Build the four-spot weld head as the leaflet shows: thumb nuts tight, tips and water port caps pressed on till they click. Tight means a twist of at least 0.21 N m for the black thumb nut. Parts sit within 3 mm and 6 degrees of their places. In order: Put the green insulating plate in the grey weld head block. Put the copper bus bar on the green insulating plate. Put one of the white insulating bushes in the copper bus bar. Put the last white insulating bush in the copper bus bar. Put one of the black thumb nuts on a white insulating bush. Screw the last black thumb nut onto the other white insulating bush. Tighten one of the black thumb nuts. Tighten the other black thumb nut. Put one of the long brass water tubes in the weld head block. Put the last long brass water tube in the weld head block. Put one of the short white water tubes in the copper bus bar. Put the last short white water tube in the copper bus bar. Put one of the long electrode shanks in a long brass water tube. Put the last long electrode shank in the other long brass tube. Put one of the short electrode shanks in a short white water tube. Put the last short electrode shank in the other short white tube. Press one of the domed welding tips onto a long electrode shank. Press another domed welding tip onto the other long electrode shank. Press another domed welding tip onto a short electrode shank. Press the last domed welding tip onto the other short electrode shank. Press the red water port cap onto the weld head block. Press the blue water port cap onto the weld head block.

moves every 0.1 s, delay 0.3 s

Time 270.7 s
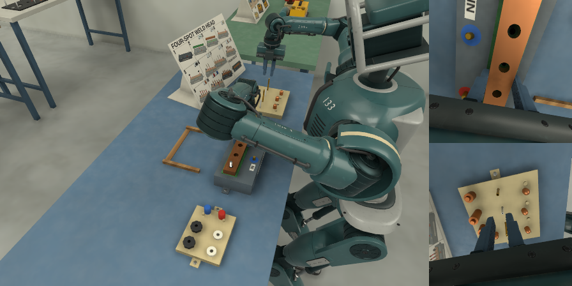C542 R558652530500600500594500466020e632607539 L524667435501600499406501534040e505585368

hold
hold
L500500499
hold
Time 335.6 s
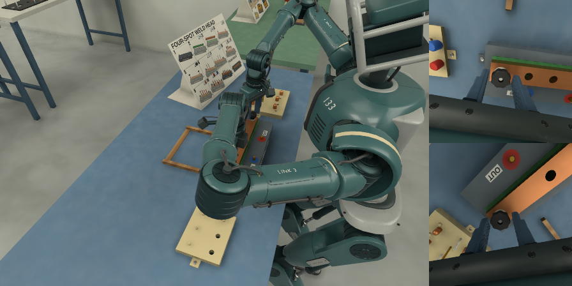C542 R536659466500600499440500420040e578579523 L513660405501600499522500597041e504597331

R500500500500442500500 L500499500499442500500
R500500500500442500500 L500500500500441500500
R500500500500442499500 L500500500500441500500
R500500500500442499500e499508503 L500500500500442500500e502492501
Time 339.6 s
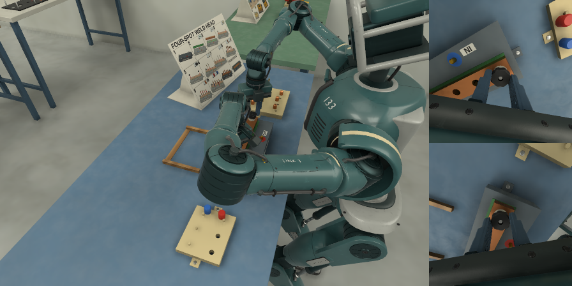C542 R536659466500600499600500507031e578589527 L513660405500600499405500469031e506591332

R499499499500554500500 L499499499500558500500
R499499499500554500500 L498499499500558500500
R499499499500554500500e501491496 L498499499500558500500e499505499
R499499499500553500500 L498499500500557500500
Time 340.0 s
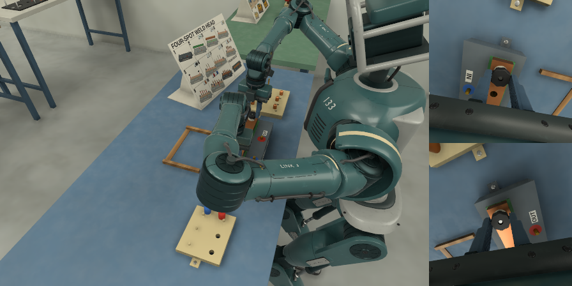C542 R536659466500600500576499435031e578585525 L513660405501600499413501550031e505594331

R499499499500553500500 L498499500501558500500
R499499499501554500500e501489495 L498499500501558500500e498504499
R499499499501554500500 L498499500501558500500
R499499500501554500500 L498499500501558501500
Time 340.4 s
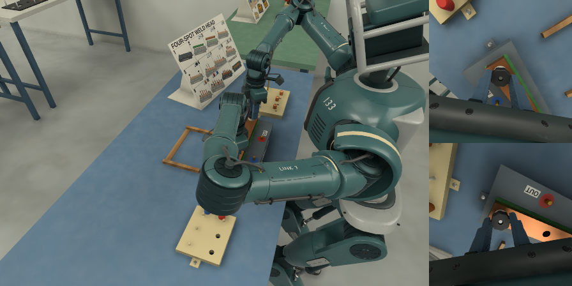C542 R536659466501600499510499401031e578582524 L513660405501600499478501597031e504597331

R499499500501554500500e501488493 L498499500501558500500e499504499
R499499500501554500500 L498499500502558500500
R499499500501550500500 L498499500501554500500
R499499500501533500500 L498499501501536500500
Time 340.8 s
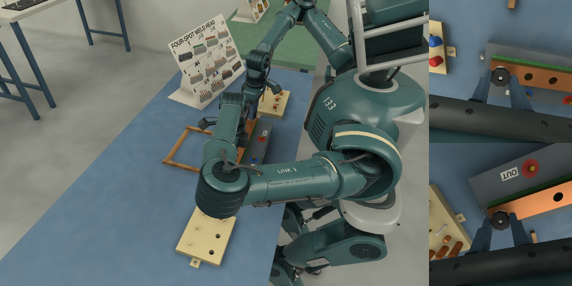C542 R536659466501600499431499428031e579578522 L513660405501600498565501576031e504599331

hold
R500499500500504500500
L499499500
hold
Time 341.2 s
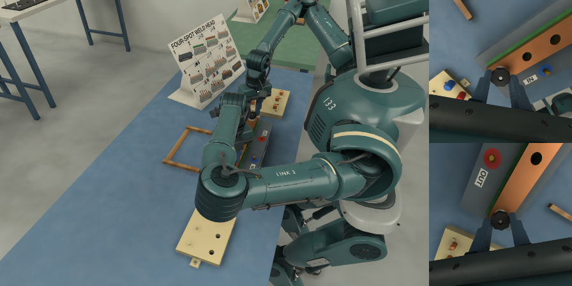C542 R536659466500600499406500466031e579575520 L513660405501600499594499535032e504601331

R499499500500502500515 L499499500500501500515
R499499500500501500511 L499499500500501500511
L499499500
R501500500
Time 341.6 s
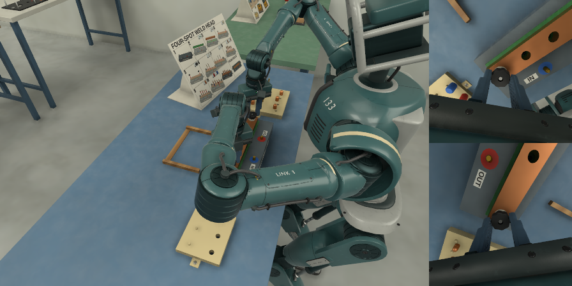C542 R535659466500600499405500468036e579575520 L513660405501600499594499534033e504601331

R501500500500498500500 L500500500500497500500
R500500500500482500500 L500500500500482500500e501495500
R500500500500465500500 L500500500500465500500
R500500500500456500500e499507504 L500500500500456500500
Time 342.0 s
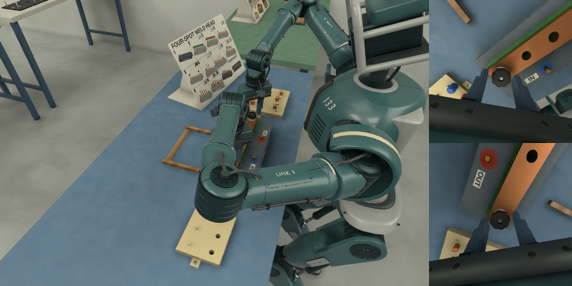C542 R536659466500600499406500467042e579575521 L513660405501600499594499535042e504601331

R500501500500454500500 L501500500500454500500
R500500500500454500500 L500500500500454500500
R500500500500454500500 L500500500499454500500e501493501
R500500500500454500500 L500500500499454500500
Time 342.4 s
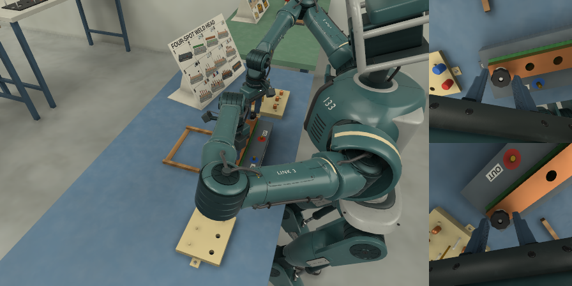C542 R536659466500600500445500417042e579578522 L513660405501600499554500584042e504599331

R500500500500457500500 L500500500500457500500
R500500500500473500500 L500500500500472500500
R500500500500489500500 L500500500500489500500
hold
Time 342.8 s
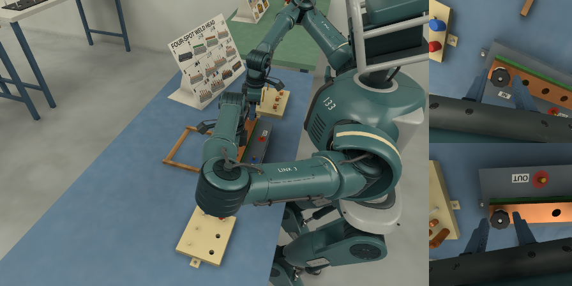C542 R536659466500600500498500400042e578582524 L513660405501600499500501600042e505597331

hold
hold
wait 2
R500501500
hold
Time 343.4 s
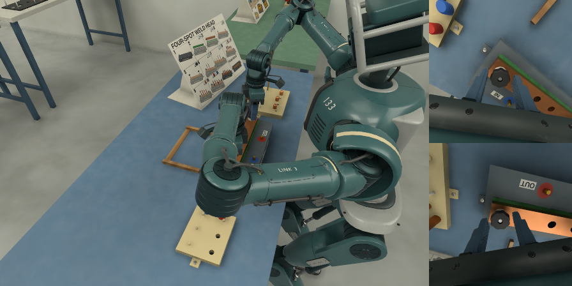C542 R536659466500600500508500400042e578583525 L513660405501600499491501600042e505597331

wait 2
R501488504500498500478e507493501 L499488495500498500493
R503477509500495500500 L497477488500495500500
R506478516500490500500 L494479477500489500500
R509487523500484499500 L492489467500483500500
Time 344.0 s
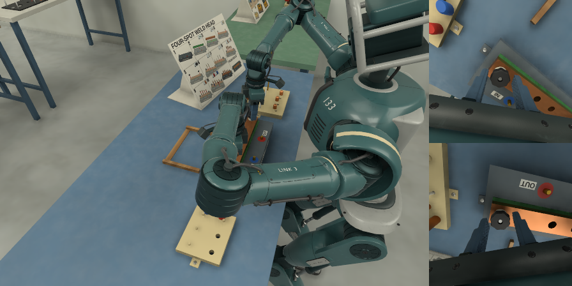C542 R536659466500600500508500400042e579582525 L513659405501600499491501600042e505596330

R510495527500481499500 L490497462500480500500
R511498528500480500500 L490501461499480500500
R511500528500480500500 L490502461499480500500e523506465
R510500528500480500500 L489502461499480500500
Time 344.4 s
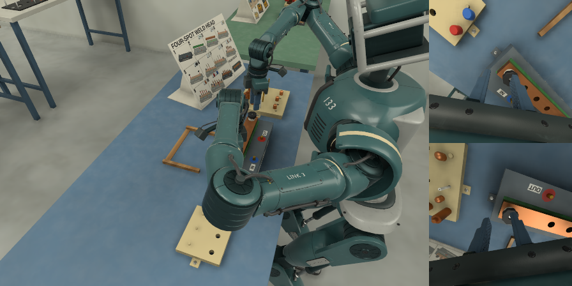C542 R538651474500600499525499403025e589583530 L510652394501600500472500596035e511596317

R511500528500480500500 L490502461499480501500
R511501528500480499500 L490502461499480501500
R510501528501480499500 L490501461500480500500
R510500528501480500500 L489501461500480500500
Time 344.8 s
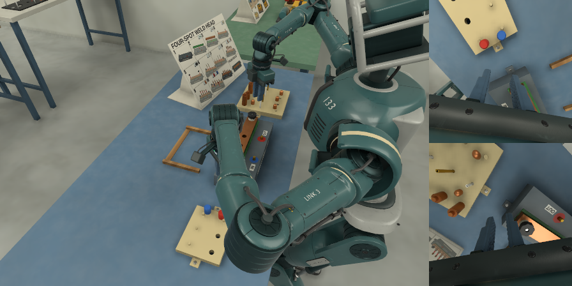C542 R543651485500600499552499414020e601589536 L506653378501600500446501584035e521600303

R511500528500480500500e527511505 L490502460499480500500
R511500528500480500500 L490502461499480500500
R510500528500480500500 L490502461499480500500
R510500528500480500500 L490502461499480501500
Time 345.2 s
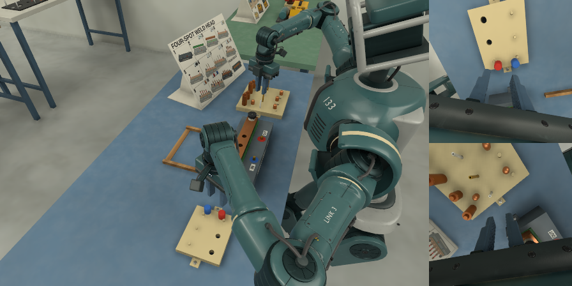C542 R547651497500600499574500433020e612595539 L502654362501600500424501565035e533606292

R510500527500483500500 L491502464499484501500
R509500523501487500500 L492501470500488500500
R505500514501493499500 L495500482
R502500506500497499500 L498500494499498500500
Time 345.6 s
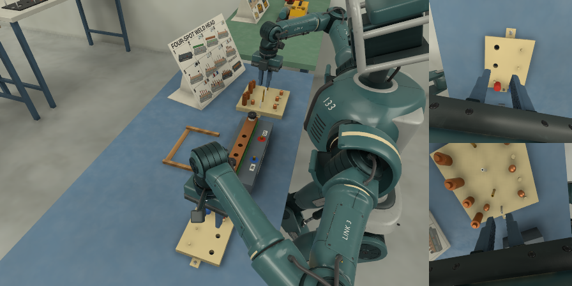C542 R552651509499600499590500456020e622601540 L498655345500600499409501541035e543612286

hold
hold
L500500500
hold
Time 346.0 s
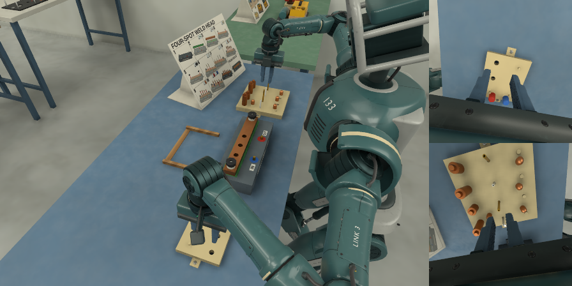C542 R553651514500600499594500465020e624603540 L496655339501600499406501534035e545613285

hold
hold
R499510500
R498519501
R499525502
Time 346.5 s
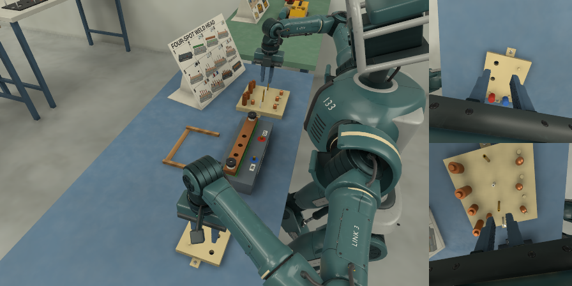C542 R553651514500600499594500465020e624603540 L496655339501600498406501534035e545613285

R499526501
R500524500
R500519500
R500510500
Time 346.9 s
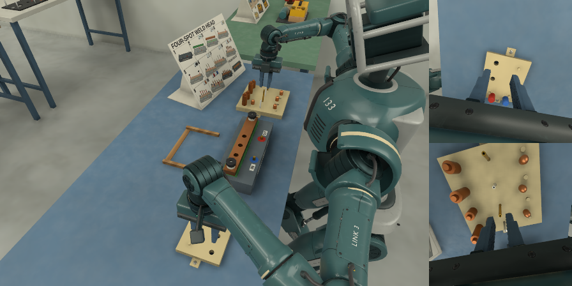C542 R553661514500600499594499465020e624605540 L496655339501600498406501534035e545613285

R500504500
hold
hold
R500499500500500500480
